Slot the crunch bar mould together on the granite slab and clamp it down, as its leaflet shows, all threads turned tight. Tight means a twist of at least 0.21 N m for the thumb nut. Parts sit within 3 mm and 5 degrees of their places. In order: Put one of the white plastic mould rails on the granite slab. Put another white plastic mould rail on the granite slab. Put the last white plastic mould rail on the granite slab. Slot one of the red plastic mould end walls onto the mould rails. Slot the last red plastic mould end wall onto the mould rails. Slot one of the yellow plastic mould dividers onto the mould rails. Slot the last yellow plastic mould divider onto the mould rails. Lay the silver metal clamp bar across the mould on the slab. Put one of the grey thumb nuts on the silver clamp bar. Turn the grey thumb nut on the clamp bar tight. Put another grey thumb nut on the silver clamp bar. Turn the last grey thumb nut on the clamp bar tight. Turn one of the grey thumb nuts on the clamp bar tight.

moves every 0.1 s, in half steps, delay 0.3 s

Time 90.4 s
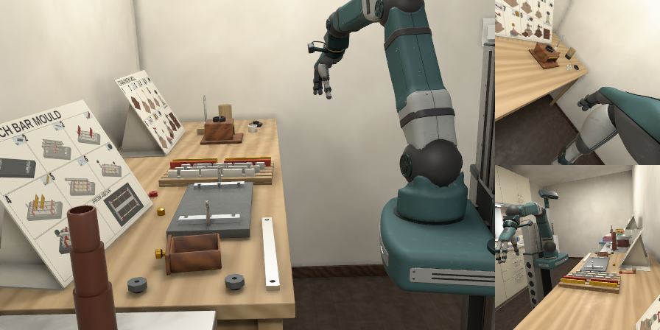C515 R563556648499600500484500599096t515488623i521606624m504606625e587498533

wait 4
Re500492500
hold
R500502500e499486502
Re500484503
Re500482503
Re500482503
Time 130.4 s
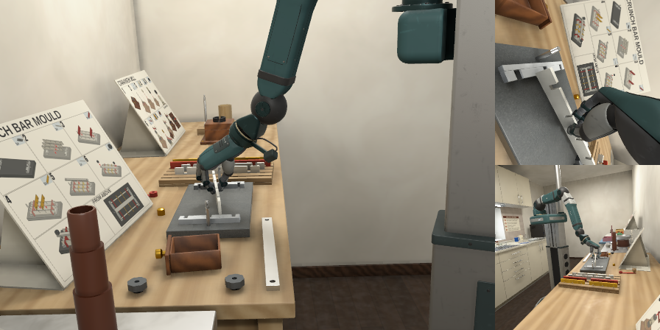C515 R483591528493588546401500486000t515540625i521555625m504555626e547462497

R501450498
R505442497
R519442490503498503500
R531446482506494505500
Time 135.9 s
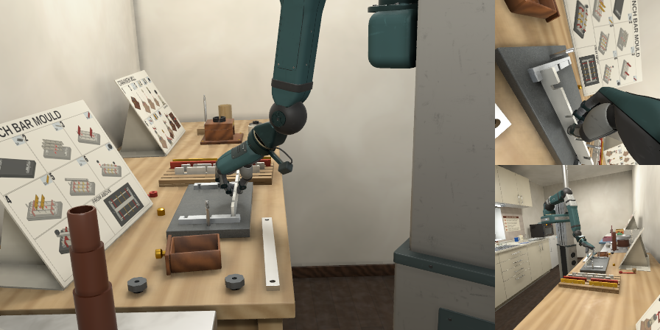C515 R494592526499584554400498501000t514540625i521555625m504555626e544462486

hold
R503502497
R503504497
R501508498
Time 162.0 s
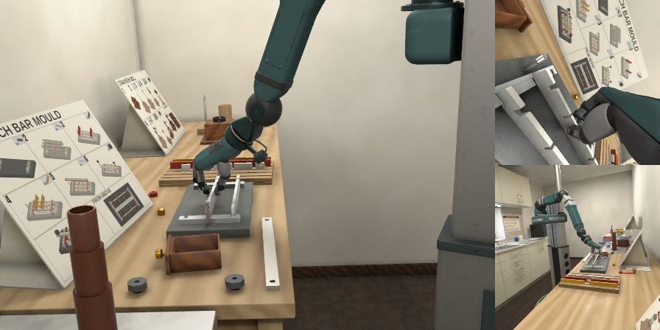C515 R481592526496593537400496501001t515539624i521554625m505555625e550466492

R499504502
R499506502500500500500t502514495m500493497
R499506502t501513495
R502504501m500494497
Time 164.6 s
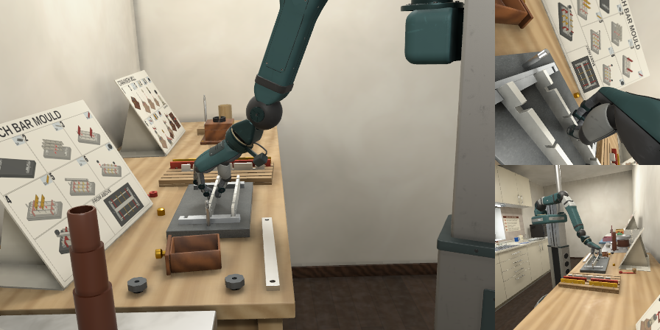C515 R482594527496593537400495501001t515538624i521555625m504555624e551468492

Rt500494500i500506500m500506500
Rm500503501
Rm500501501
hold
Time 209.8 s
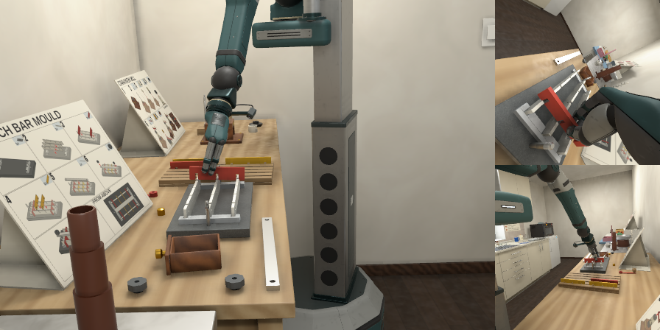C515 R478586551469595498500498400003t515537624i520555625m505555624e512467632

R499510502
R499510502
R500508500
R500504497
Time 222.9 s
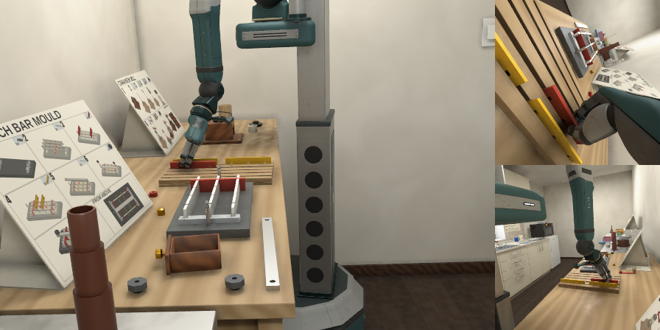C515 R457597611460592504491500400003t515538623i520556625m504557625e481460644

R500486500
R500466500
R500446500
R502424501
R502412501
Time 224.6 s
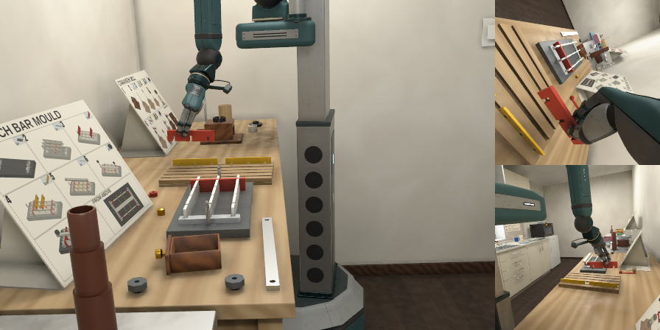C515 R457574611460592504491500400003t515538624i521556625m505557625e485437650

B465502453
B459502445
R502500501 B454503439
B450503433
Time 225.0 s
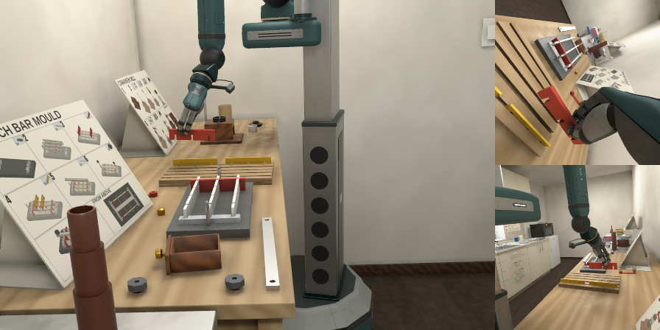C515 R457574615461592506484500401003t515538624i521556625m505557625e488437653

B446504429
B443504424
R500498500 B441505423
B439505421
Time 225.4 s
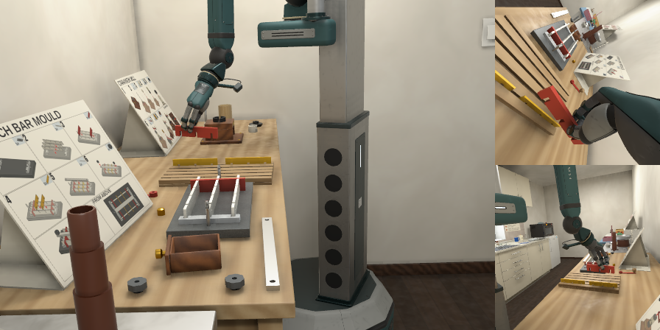C515 R461574627463592514465500406003t515538624i521556625m505557625e497437657

B439505422
R500500500 B440505424
B442504426
B444504429
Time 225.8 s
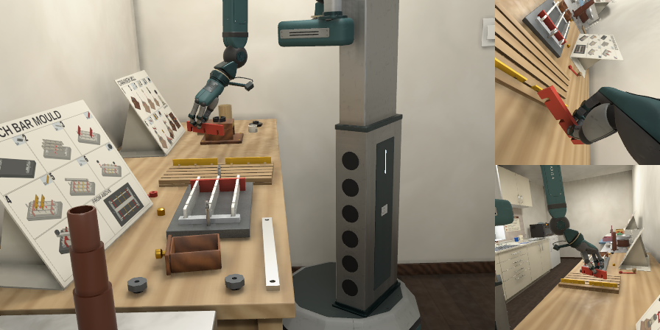C515 R467574640467592523444500417003t515538624i521556625m505557625e510437661

B448504432
B452504437
Ri499491496m500497499 B457503445
R500500500 B463502454
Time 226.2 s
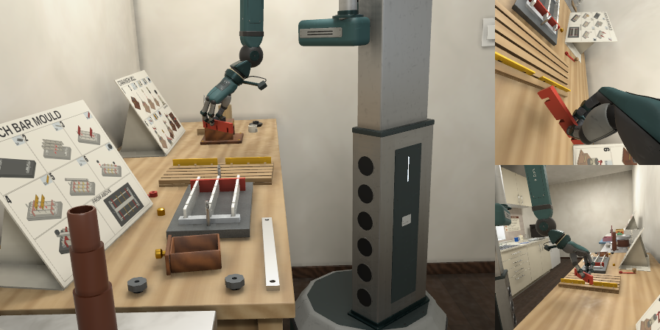C515 R477574650473592530426500433003t515538624i521556625m505557625e524437660

B469502461
B475502469
R499500502 B482501478
R498500499 B490501488
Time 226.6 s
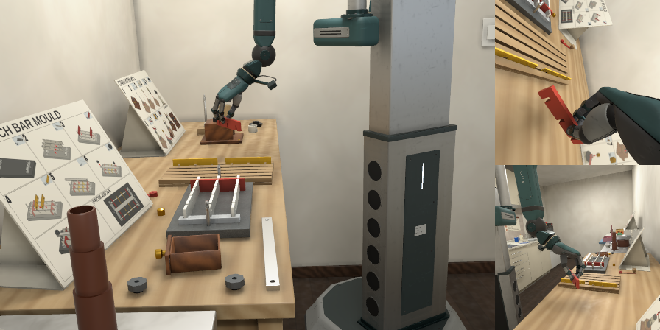C515 R486574657479592534415500447003t515538624i520556625m505557625e534437658

B497501496
B501501503
B504501510
B506501519
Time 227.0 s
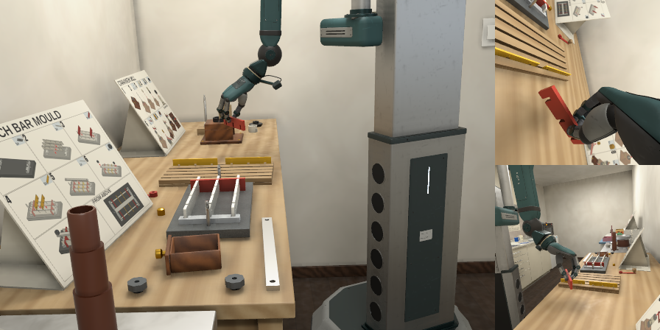C515 R490574658481592535412500453003t515538624i520556625m504557625e537437656

B508501527
R500500497 B510501534
B511501541
B513501548
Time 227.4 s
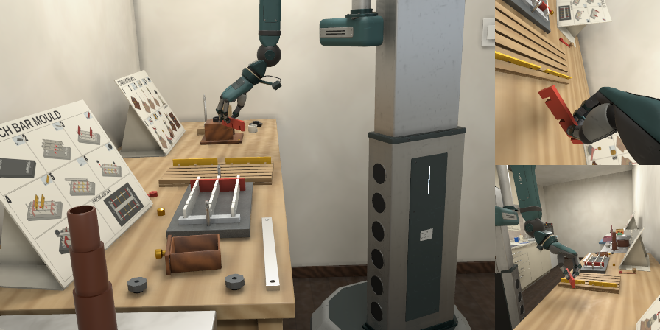C515 R489574654480592534414500450003t515538624i520556625m504557625e537437654

B515502555
B516502560
B517502563
R501500498 B518502568
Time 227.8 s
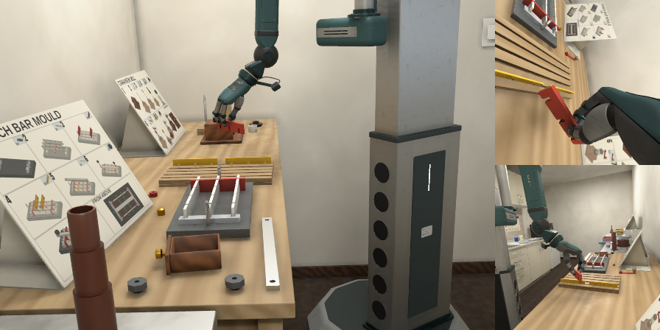C515 R486574641476592531421500439003t515538624i520556625m504557625e534437648

B519502572
B519502575
B520502577
B520502578
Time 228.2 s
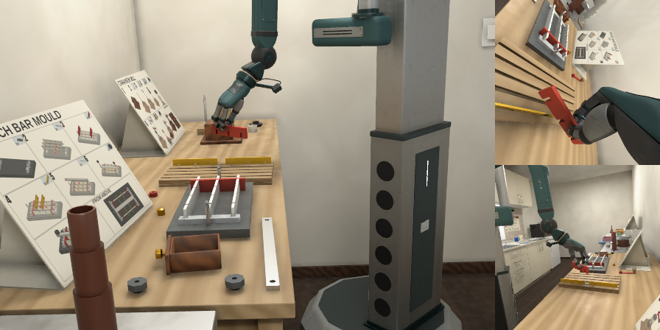C515 R486574621470592526435500424003t515538624i520556625m504557625e531437637

B521503579
B520503578
B519502574
B519502571
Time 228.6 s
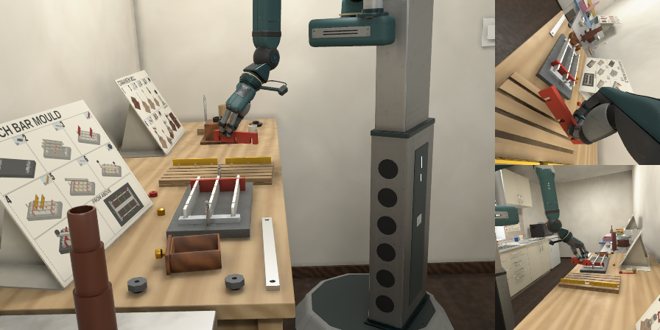C515 R491574597464592518456500410003t515538624i520556625m504557625e531437624

B519502570
B517502566
B516502562
B515502557
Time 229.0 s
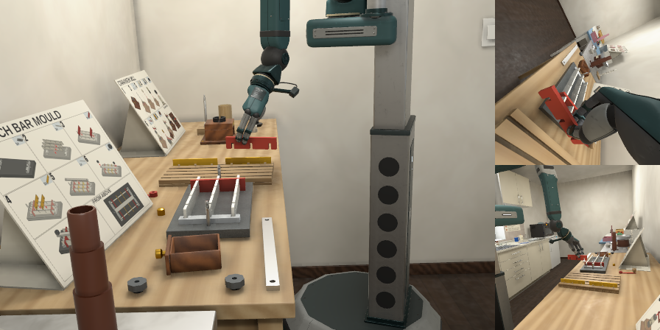C515 R502574575461592508479500402003t515538624i520556625m504557625e534437611

B513502551
B511502544
R500498500 B510502539
B508502533
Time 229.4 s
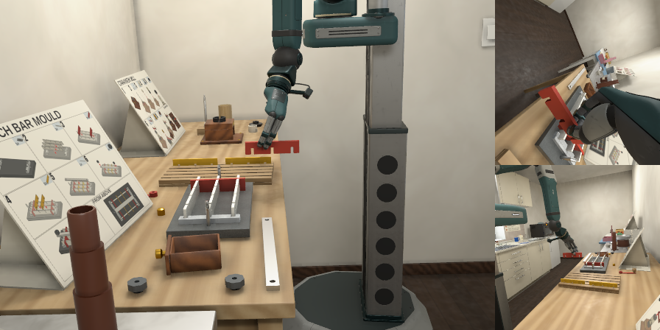C515 R515574560460592500500500400003t515538624i520556625m504557625e539437601

B506502525
B504502518
B502501511
R499500502
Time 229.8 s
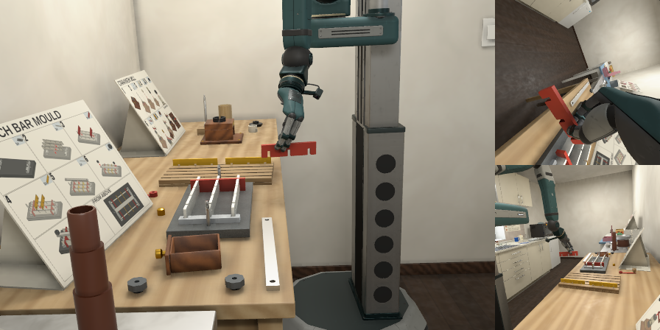C515 R524574551461592495512500401003t515538624i520556625m504557625e542437595

hold
hold
R482498484500502500500 B500500500
R461496463499504502500
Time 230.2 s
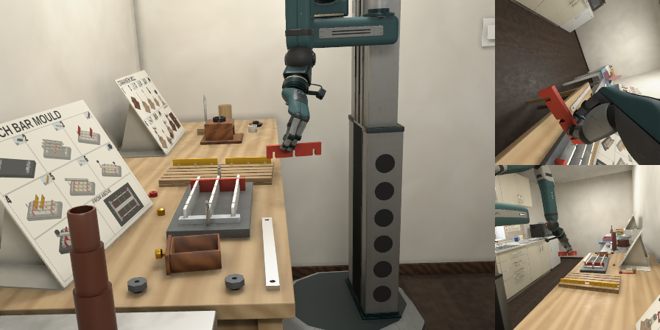C515 R526574549461592494515500401003t515538624i520556625m504557625e543437594

R438494440499506502500
R420494424499508502500t502514495m500496499
R412492415497508503500
R409490415497508503500t502516494i500489496m500495498
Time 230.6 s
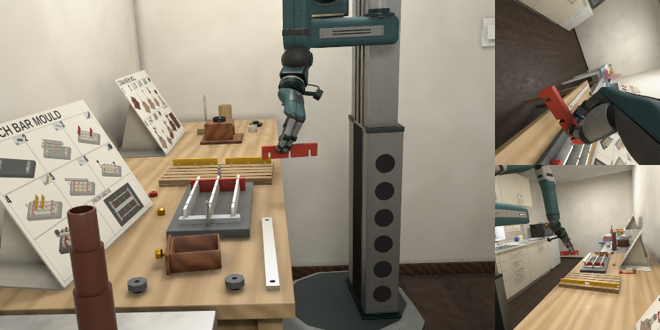C515 R522573546460591494514500401003t515538624i520556625m504557625e542438594

R409490415497508503500t502518492i500488495
R412492415496506505500t502519492i500487495m500494497
R411494417496506505500
R417500422495506503500
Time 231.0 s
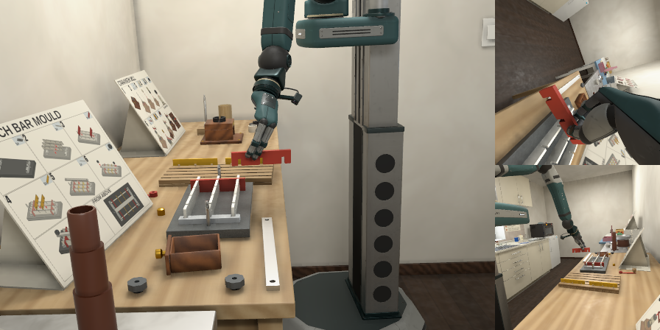C515 R503572528458591496507499400003t515538624i520556625m504557625e535444594

R434522445493510499500
R456544472493512496500
R477550490493508496500
R492546501496504499500
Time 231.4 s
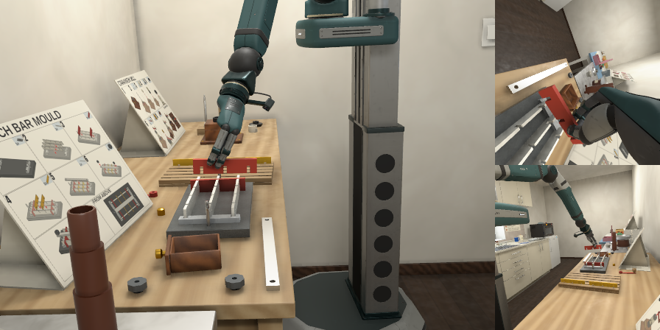C515 R483571510456590496503497400003t515539624i522556625m504557625e529458593

R500534503497502500500t502515494i499489496m500495498
R502522501t501513495i499491496m500496498
R500512500
hold
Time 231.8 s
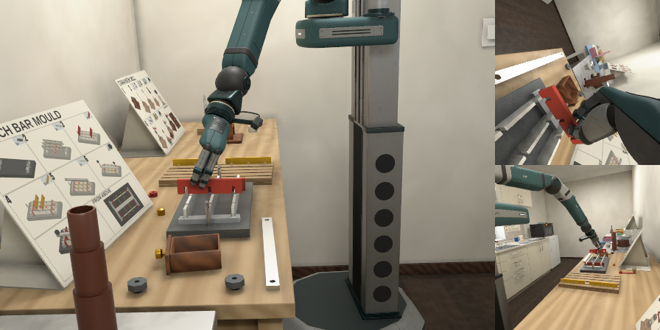C515 R477581506458591496496494400003t515539624i522556625m504557625e527472592

Ri499492497
R502498501
hold
hold
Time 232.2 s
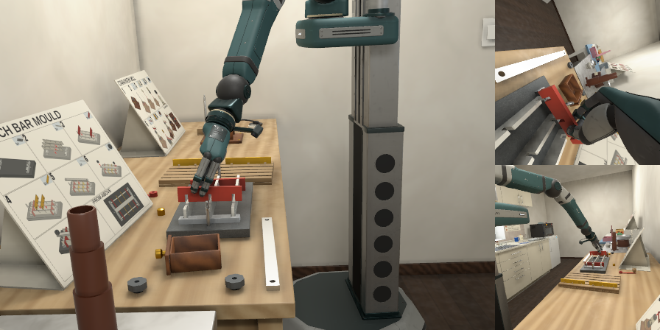C515 R477584506458591495496493400003t515538624i522556625m504557625e527475592

hold
R500500500499500502500
R500502500497498503500
R502504501
R502504501
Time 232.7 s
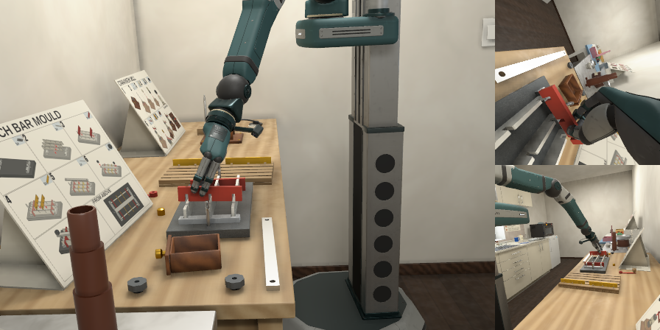C515 R477584506458591495496493400003t515538624i522556625m504557625e527475592

R499502502
R496502499
R498504499
R503504500
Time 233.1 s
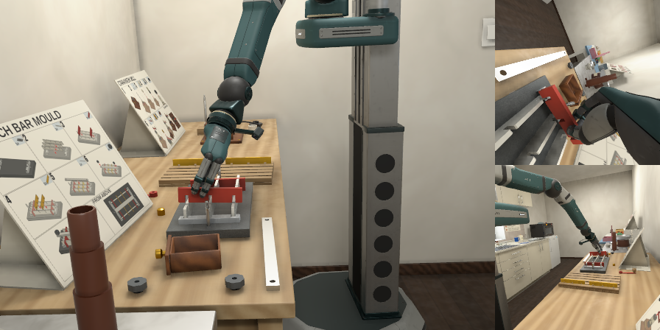C515 R477585506457590494497492400003t515538624i522556625m504557625e527475592

R506502500
R504504501
R500506503
R499506502
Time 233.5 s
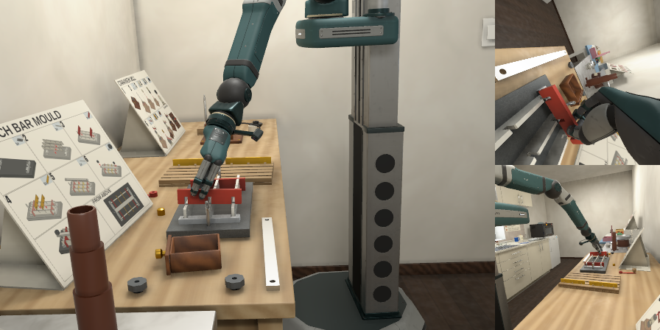C515 R477586506457590494497492400003t515538624i522556625m504557625e527477592

R497506500
R500506500
R500506500
R500506500
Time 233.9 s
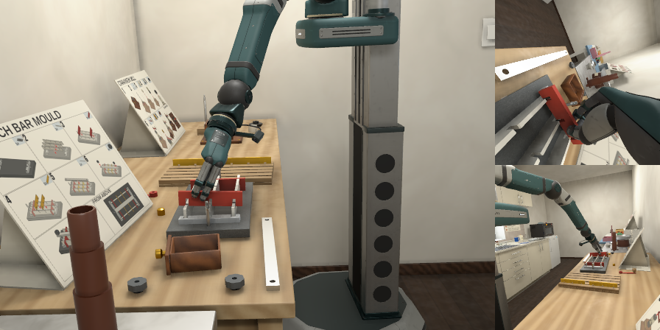C515 R477587506457590494497492400003t515538624i522556625m504557625e527478592

R502506501
hold
R502502501
R500502503
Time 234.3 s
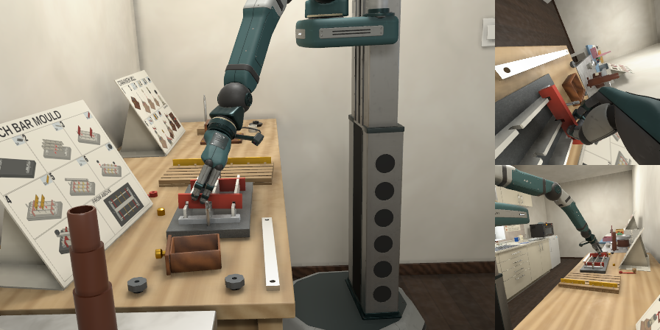C515 R477589506457590494497492400003t515538624i522556625m504557625e527479592

R499502502
R496500499
R498500496
R503500497i499490496
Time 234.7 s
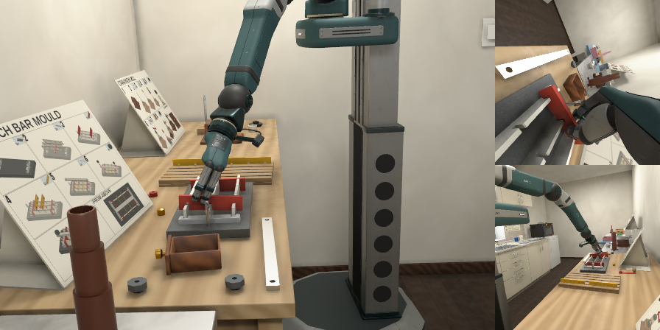C515 R477589506457590494497492400003t515538624i522556625m504557625e527480592

R503502500
R503502503
R502502504
R499502504
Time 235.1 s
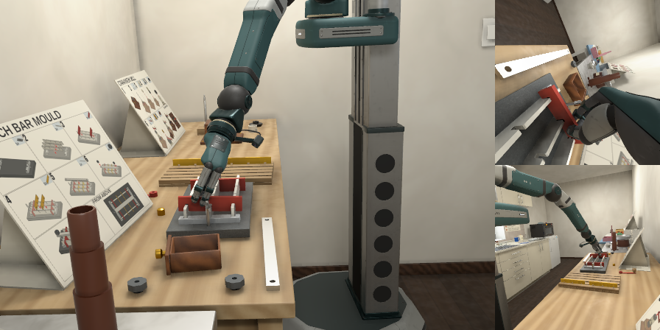C515 R477590506457590494497492400003t515538624i522556625m504557625e527481592

hold
R498502499
R498504499
R500506500
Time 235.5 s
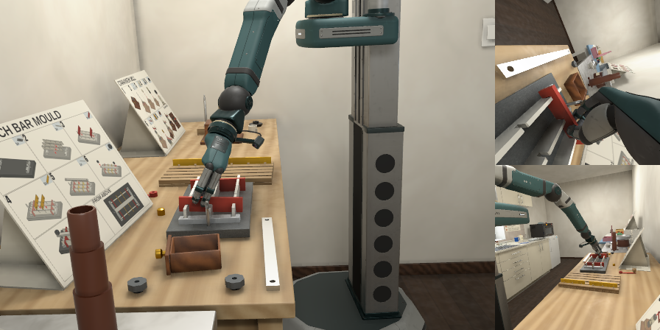C515 R477590506457590494497492400003t515538624i522556625m504557625e527481593

R503508500
R503508500
R500508500
R500508500
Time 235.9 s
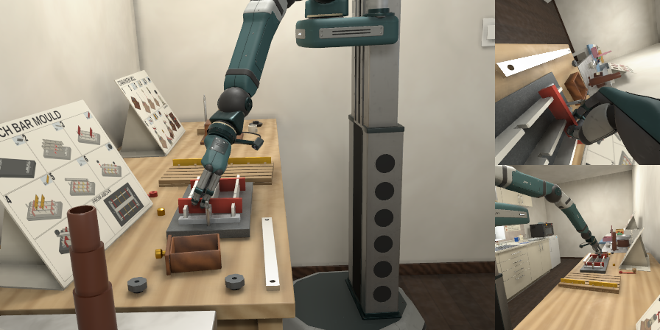C515 R477591506457590494497492400003t515538624i522556625m504557625e527482593

R500508500
R500510500t502514495m501495498
Rt502516494i498489496m501494498
R502508501t502518493i498488495m501494497
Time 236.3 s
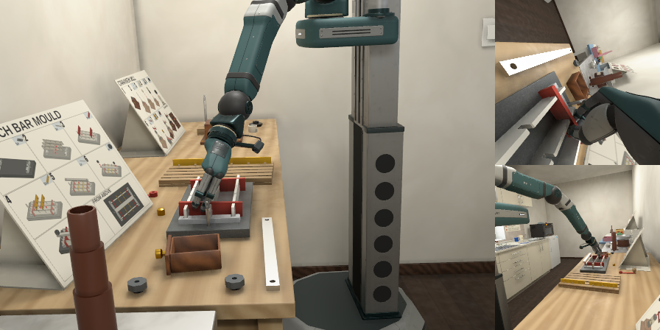C515 R477593506457590494497492400003t515538624i522556625m504557625e527484593

Rt502519493i499487495m500494497
Ri500488495
hold
hold
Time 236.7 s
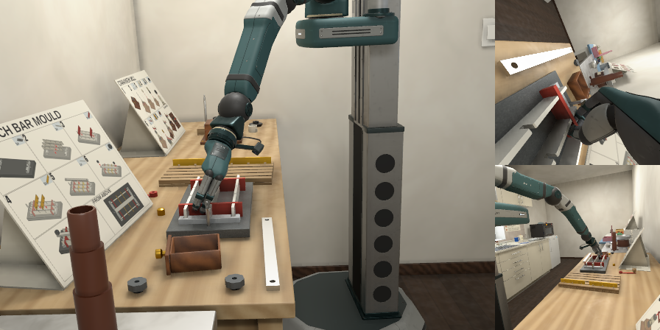C515 R477594506457590494497491400003t515538624i520555625m505557625e527485593

R500500500500500500500
hold
hold
hold
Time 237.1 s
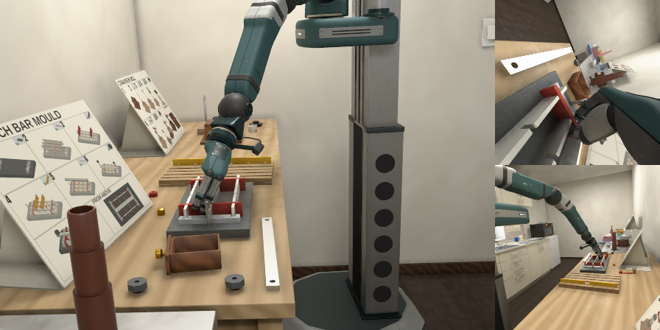C515 R477594506457590494497491400003t515538624i521555625m504557625e527486593

R500500500
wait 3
R502502501t502514495i500491497m500496498
Rt501504499i500497499m500499499
Rt500499500i500501500m500501500
Rt500497500i500503500m500503500
Rt500495500i500506500m500505500
Rt500491500i500510500m500508500
R500498500t500493500i500511500m500506500
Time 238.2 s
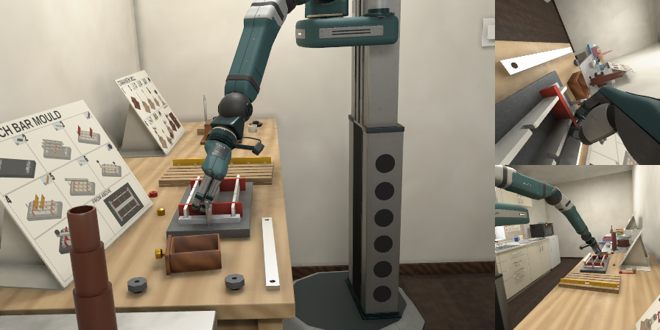C515 R477594506457590494496491400006t515536624i521556625m504558625e527485593

R500492500i501510500m500503500
R500478500
R500460500i501502500
R500436500i500497500
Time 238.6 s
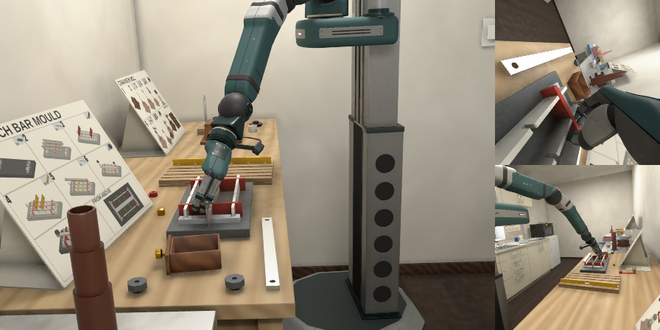C515 R477594506457590494496491400022t515529624i521566625m504565625e527485593

R503418503
R518420510501498498500
R540434521503496500500
R569462537504492498500i500499500
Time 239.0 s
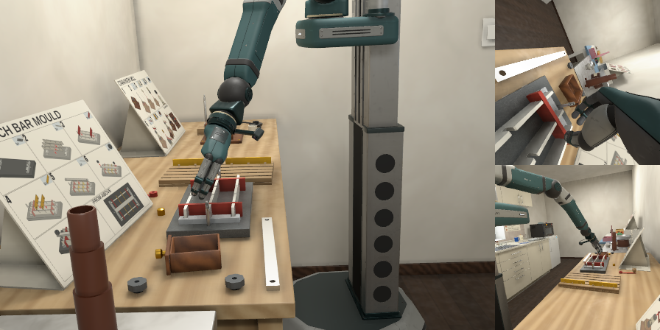C515 R477583506457590493497491400024t515528624i521568625m504565625e527476592

R594488548503490497500
R606500555503490497500
R609504558504488495500
R609506561505488497500
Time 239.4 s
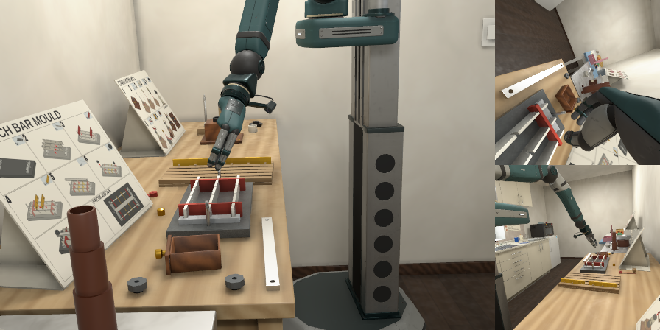C515 R489571512458590493501492400023t515528624i521566625m504565625e530456593

R608508562505486497500
R609508564505486497500
R606506564504486495500
R605506565503484497500
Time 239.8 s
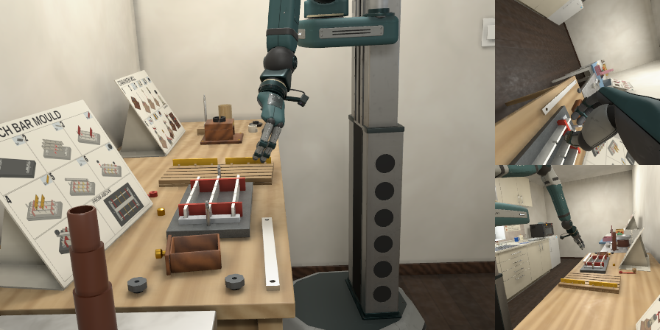C515 R512572525460591491510495401023t515528624i521565625m504565625e539445592

R605506565504484498500
R604506567505482497500
R602506568505482497500
R598506567504482498500
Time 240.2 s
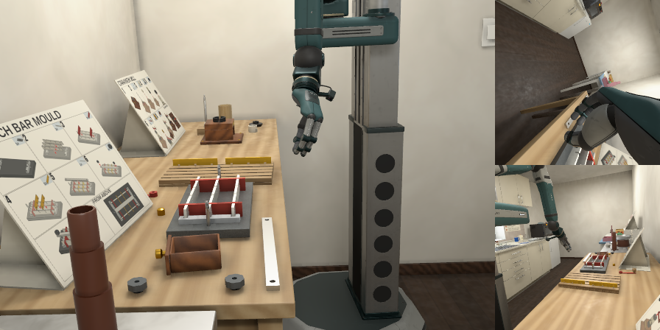C515 R535573539463592489521497402023t515528624i521565625m504565625e549439592

R591506564504482498500
R570504551504484498500
R548502534503490500500
R525502517501494498500
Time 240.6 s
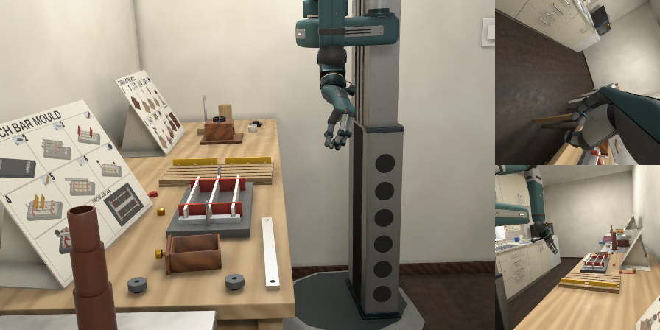C515 R557574553466593487535499406023t515528624i521565625m504565625e560436591

hold
hold
hold
B498500498
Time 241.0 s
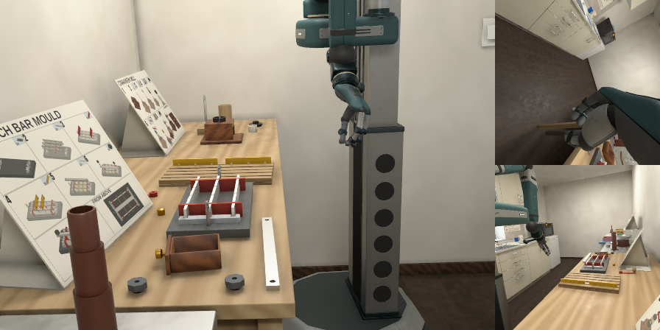C515 R565574560467593486541500409023t515528624i521565625m504565625e567436591

B490500494
R502500501 B480500487
B470501480
B461501474
B453501470
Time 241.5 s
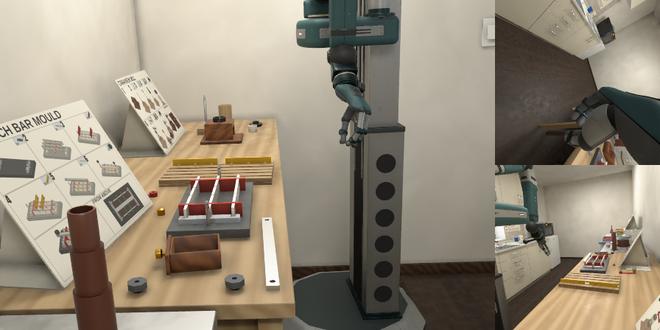C515 R565575560468594486541500409023t515528624i521565625m504565625e568436591

R500500500 B446502465
R500500500 B440502460
B436502459
B434502456
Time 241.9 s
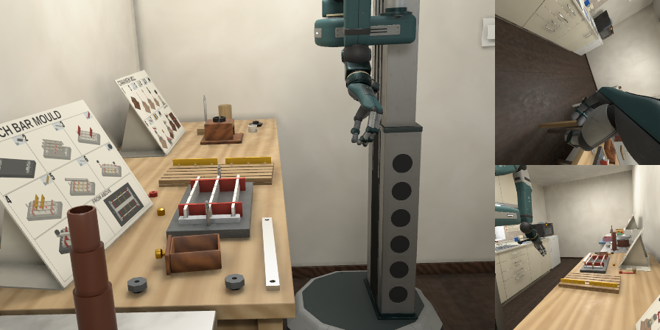C515 R574575561467594489533500406023t515528624i521565625m504565625e579436592

B433503455
B435503456
B438502459
B443502463
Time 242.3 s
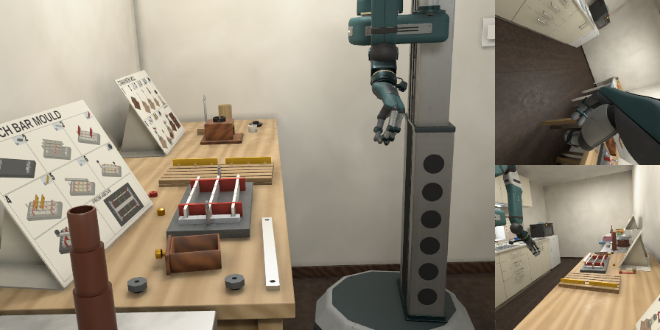C515 R589575562465593493521500402023t515528624i521565625m504565625e597436592

B448502465
B455501471
B464501477
B474501482
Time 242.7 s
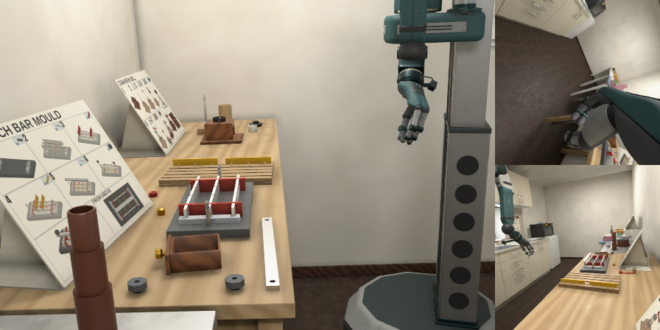C515 R603575561465593498508500400023t515528624i521565625m504565625e615436589

R497500500 B485501490
hold
B505500499
B513500498
